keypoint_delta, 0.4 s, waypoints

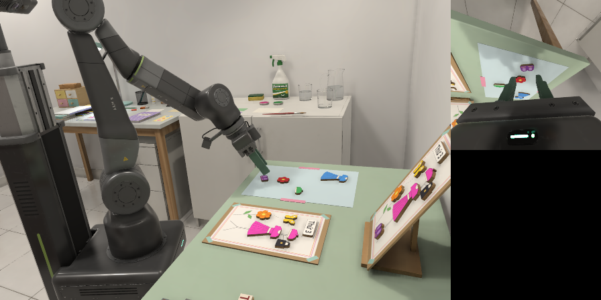R 69 348 832, 51 86 1, -2 0 100, 42. Base. Camera 391, -3 33 94, 99 10 0

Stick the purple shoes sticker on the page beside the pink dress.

R502523504
